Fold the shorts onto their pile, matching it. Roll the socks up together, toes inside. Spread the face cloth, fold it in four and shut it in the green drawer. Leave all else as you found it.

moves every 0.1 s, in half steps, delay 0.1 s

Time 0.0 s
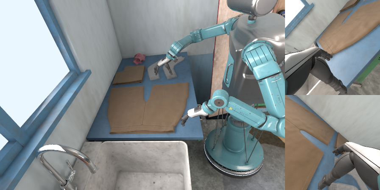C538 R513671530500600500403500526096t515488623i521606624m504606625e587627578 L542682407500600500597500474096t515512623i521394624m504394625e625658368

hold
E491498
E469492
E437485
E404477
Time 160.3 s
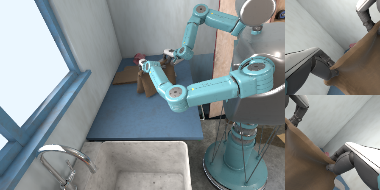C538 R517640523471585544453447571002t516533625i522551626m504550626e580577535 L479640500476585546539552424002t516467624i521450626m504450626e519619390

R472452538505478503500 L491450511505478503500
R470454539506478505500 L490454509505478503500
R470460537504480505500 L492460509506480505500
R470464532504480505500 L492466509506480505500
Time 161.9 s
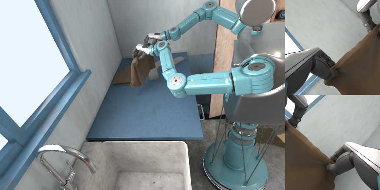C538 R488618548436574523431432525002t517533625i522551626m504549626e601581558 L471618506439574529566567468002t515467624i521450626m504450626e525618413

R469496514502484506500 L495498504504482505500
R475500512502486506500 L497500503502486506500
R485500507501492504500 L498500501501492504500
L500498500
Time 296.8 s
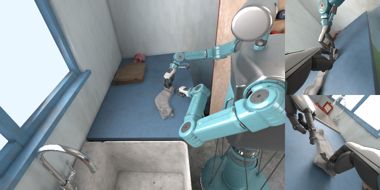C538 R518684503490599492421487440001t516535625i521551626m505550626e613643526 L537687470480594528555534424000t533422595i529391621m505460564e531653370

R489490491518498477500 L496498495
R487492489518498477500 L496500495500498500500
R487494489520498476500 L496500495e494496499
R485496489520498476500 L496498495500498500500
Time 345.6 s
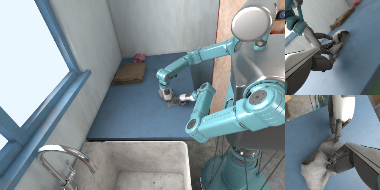C538 R511689483488571569512570430003t515535625i521553626m504554626e568634508 L536697458481598508590520462000t533422595i529390621m505460564e539658377

Rm500493499
Rt501514496i499492497m500496498
Rt502529488i498482492m501493495
Rt505542479i497474487m501489492
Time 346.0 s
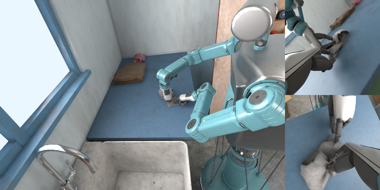C538 R511690483487571569512570430001t515535626i521551626m504550626e568634508 L536697458481598508590520462000t533422595i529390621m505460564e539658377

Rt506545476i497472485m501487492
hold
hold
hold
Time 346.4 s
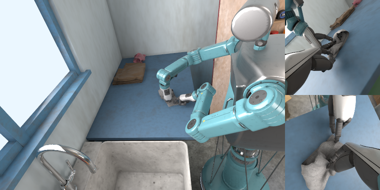C538 R511690483487571569512570430000t515537626i521551626m504549625e568634507 L536697458481598508590520462000t533422595i529390621m505460564e539658377

Ri496471484
Rm501488493
Li500501501
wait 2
Li500501500
R500498503503500500500
R499494506507500500500
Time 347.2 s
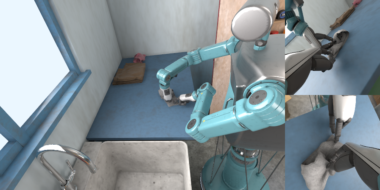C538 R511690483487571569512570430000t516537626i522551626m505549625e568634508 L536697458481598508590521462000t533422595i529390622m505460564e539658377

R499492508508500501500
R498492511510500503500
R497492512511500502500
R497492512513500501500
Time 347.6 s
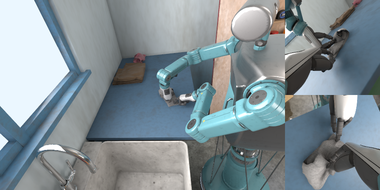C538 R511688485487567573511574434000t516537626i522551626m505549625e567633507 L536697458481598508590520462000t533422595i529390621m505460564e539658377

R497494512511500502500
R498498514510502503500 Li500501500
R497500517508504501500
R497500517507504500500
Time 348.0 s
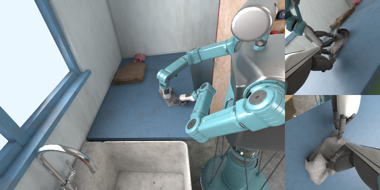C538 R510687488486560579510580441000t516537626i522551626m505549625e566632507 L536697458481598508590520462000t533422595i529390621m505460564e539658377

R496498515506504501500
R496500515506504501500
R496500518506504501500
R496500515506504501500
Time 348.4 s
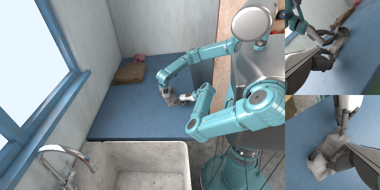C538 R510687492489556582508583444000t516537626i522551626m505549625e566632507 L536697458481598508590520462000t533422595i529390621m505460564e539658377

R496500515
R498500514503502500500
R498500511503502500500
hold
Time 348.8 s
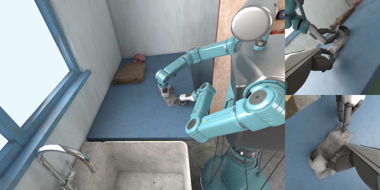C538 R509686495490554584506584446000t516537626i522551626m505549625e566632507 L536697458481598508590520462000t533422595i529390621m505460564e539658377

hold
hold
Li500500501
L502496499
R500500500500502500500 L503488498
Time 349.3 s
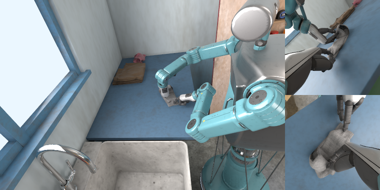C538 R509686496491553584506585447000t516537626i522551626m505549625e566631507 L536697458481598508590520462000t533422595i529390621m505460564e539658377

L502482496500502500500
L502480496500504500500
R501500502500502500500 L502478493i500500499
L501476492500504500500
